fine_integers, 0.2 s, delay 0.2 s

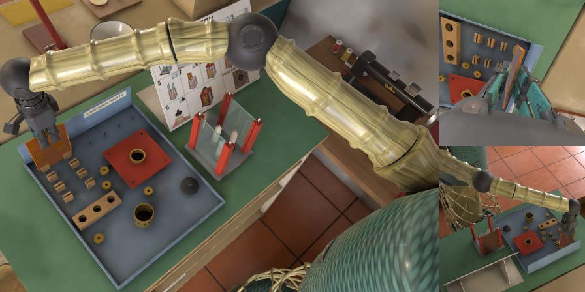R 918 150 155, 0 0 -100, 98 -18 1, 18. Base. Camera 356 394 1056, 19 -50 -85, -79 -59 17
91770,15040,15507,24069,20104,21,1800,0,0,0

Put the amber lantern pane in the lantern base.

91796,15026,15176,24068,20102,41,1800,6,1,4
